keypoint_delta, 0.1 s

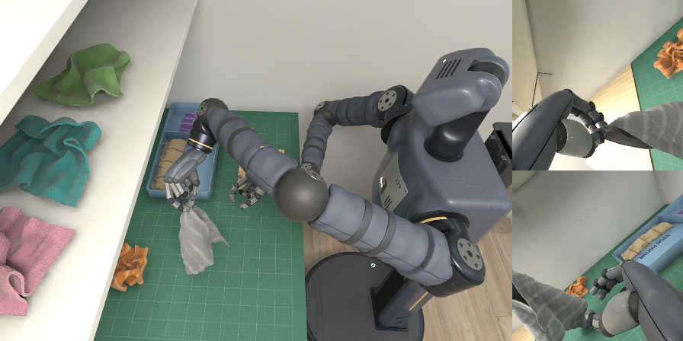R -51 891 604, -66 28 -70, -73 0 69, 22, tips 15 28 124, 23 65 125, 6 66 125, -10 40 66, -21 39 60. L -159 720 478, 20 81 -56, 90 7 42, 0, tips 16 -44 122, 24 -55 124, 6 -53 124, -10 -43 56, -22 -42 51. Base. Camera 1840, 0 78 63, 100 0 0

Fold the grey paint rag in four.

R519508471481493512482494525t500500500i500500500m500500500l500500500 L500500500t500495498i499503499m500502499r500501500l500500500 B500500500
